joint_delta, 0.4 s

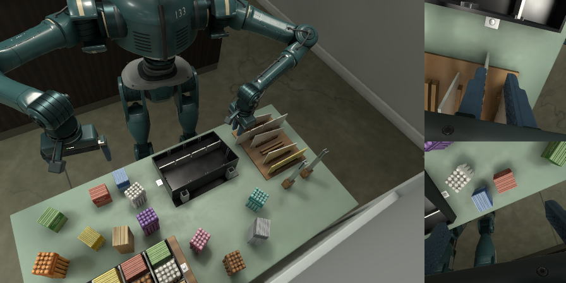R joints 96 56 -82 98 -85 102 -137, 467 -288 324, 0 0 -100, 0 -100 0, 110. L joints 75 62 -99 125 71 -76 -12, 344 240 110, 0 0 -100, -98 -22 0, 22. Torso joints 488. Base. Camera 865 -137 957, -49 26 -83, 32 94 10

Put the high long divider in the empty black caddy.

L491662507488525538326500 B500500500
